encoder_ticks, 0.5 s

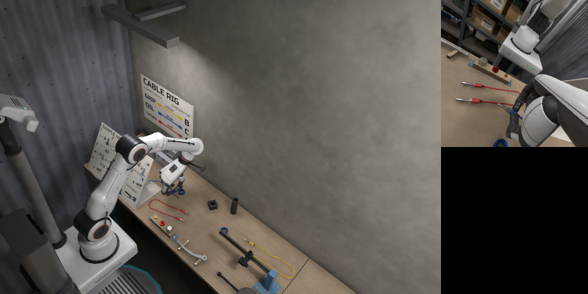R joints -1 34 92 -28 110 154, 508 16 55, -1 1 -100, -98 20 1, 0, tips 24 53 154, 26 79 156, 9 64 90, -14 60 80, -31 59 72. Torso joints 528. Base. Camera -222 -851 1439, 58 46 -68, 67 -74 8
2039,2438,3099,1734,3298,3803,0,24,53,154,26,79,156,9,64,90,-14,60,80,-31,59,72,528,0,0,2048

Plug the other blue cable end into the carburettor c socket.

1911,2444,2982,1501,3474,3483,0,27,73,144,30,60,144,9,64,89,-15,61,79,-30,59,73,528,0,0,2048
